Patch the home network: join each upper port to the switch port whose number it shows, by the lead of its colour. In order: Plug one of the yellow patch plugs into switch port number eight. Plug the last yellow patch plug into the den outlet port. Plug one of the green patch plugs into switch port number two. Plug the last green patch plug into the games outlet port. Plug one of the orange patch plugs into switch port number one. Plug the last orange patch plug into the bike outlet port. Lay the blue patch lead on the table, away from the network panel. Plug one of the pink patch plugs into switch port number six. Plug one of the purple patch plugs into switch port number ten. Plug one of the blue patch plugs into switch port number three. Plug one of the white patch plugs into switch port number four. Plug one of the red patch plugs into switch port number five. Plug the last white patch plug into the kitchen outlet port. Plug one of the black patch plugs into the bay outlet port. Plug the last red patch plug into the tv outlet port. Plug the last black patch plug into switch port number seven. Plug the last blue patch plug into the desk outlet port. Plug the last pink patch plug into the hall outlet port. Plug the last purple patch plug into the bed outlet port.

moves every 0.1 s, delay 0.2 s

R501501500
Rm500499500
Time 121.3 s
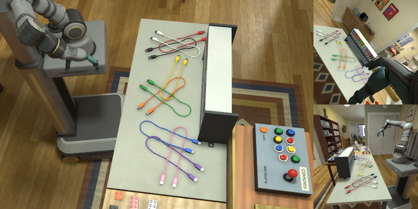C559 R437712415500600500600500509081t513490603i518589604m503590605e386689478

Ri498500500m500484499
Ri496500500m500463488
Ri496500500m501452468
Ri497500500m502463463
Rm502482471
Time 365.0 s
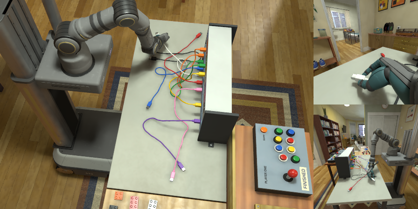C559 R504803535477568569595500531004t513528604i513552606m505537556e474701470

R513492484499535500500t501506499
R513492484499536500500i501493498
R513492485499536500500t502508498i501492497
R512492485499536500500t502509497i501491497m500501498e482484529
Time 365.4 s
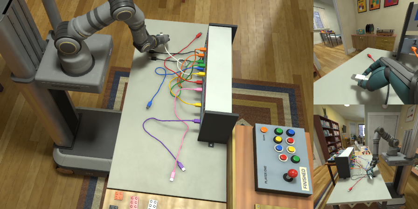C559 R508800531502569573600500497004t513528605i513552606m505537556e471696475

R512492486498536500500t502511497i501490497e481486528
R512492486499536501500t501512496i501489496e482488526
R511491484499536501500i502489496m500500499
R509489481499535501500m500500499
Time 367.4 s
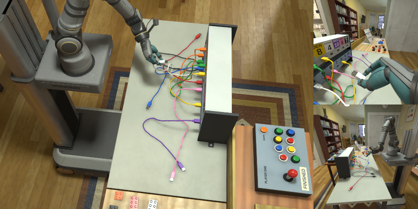C559 R503767463566573480471500404003t514529604i513551605m505538553e443673473

R536501467500498500500m500500501
R547507473499489500500i501493498m500499502
R553511477499484500500t500508498i501492497
R556512480500482499500t500509497i501491497m500500501
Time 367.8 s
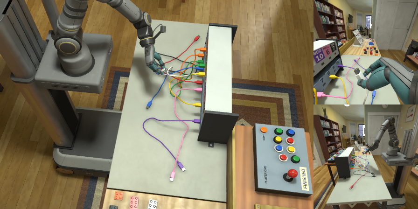C559 R509765450563573474461500408004t514528605i513552606m505538553e445674470

R555512481500482499500t500510497i501490497m500501499
R553511483500483499500t500511496i502489496
R546509487500487499500t500511496i502488496
R538506491m500500499
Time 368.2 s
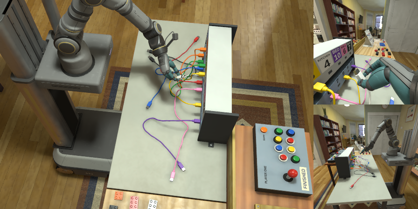C559 R526768444567573485478500402003t514528605i513551606m505538554e453678467

R528504495500495500500
R520502497
R512502498500499500500t500510497i502490497
Rt499507498i501493498
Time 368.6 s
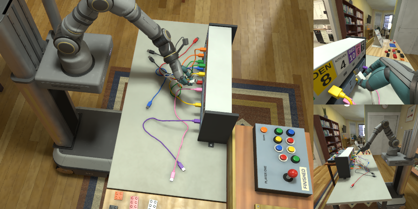C559 R537770441568572492488500401003t514528604i513551605m505538553e458682465

Rt499505499i501495499m500500501
Rm500500502
R502501500i501494498m500499502
hold
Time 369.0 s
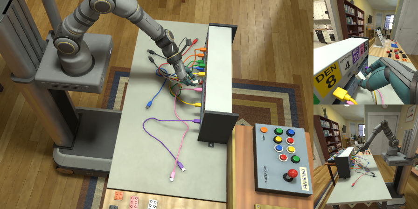C559 R539770441569572492488500401004t514528605i513552606m505538553e458682465

hold
hold
R502501499500500506500
R503500499501499513500t500507498i501493498
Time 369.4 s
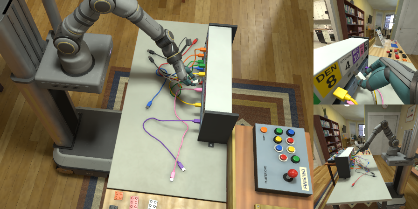C559 R539770441569572492488500401004t514528605i513551605m505537555e458682465

R504499499502499521500t500508498
R506498499503498526500
R506498500503498530500
R507498501503497533500m500501499
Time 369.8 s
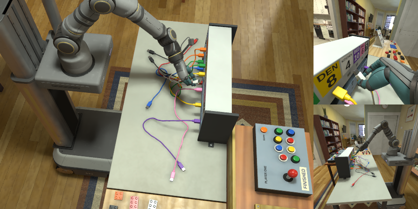C559 R539769441558581493488499401004t514528605i513551605m505537555e459682463

R506499501503497534500
R506499501504497533500
R505500500503498529500i501492498
R505500501503498524500i501493498
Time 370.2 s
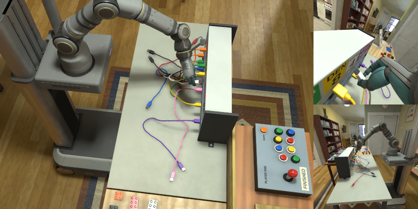C559 R539769441526596496491499400004t514528605i513551605m505538554e464688460

R504501500502499516500
hold
hold
hold
